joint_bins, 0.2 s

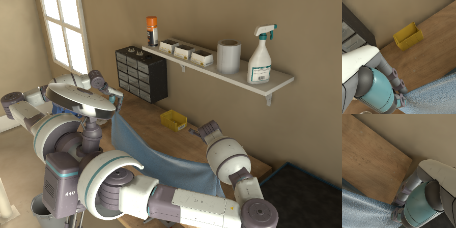R joints 98 62 -74 130 66 -86 63, 578 -206 241, -15 -1 -99, 99 5 -15, 0, tips 21 42 154, 30 61 155, 7 60 153. L joints 123 97 -100 116 79 -66 22, 541 569 243, -10 0 -99, -99 -3 10, 0, tips 21 -43 154, 31 -62 155, 5 -62 153. Torso joints 516. Camera -391 -1009 1255, 57 65 -50, 74 -67 -3

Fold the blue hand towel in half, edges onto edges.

136 130 136 135 152 112 133 0 128 128 128 128 128 128 128 128 128 131 132 141 131 138 107 123 0 128 128 128 128 128 128 128 128 128 128
